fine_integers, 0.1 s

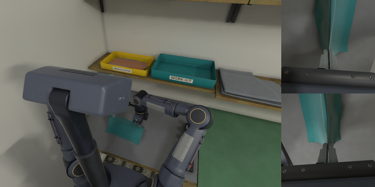R 400 4 93, 0 0 -100, 100 -9 0, 2. L 417 195 99, 0 0 -100, -100 10 0, 2. Base. Camera -167 -180 819, 74 24 -62, 32 -95 1
39978,432,9291,23196,21187,-61,232,41745,19523,9888,21108,-23220,44,229,0,0,0

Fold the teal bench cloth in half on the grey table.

39769,388,11345,23192,21181,-88,214,41475,19419,12016,21103,-23208,15,177,1,1,0
